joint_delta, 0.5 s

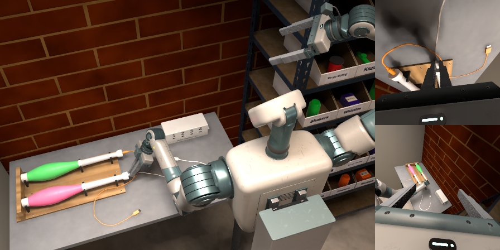R joints 14 132 55 122 -32 53 11, 315 -114 868, 58 59 -56, 77 -62 16, 128. L joints 22 -2 8 87 -37 -102 73, 587 413 64, -1 53 -85, -100 -1 1, 11. Torso joints 923. Base. Camera -588 459 1600, 66 -19 -73, -30 -95 -2

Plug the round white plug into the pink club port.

R500501500500500500501500 L498498495501490503505489 B500500501
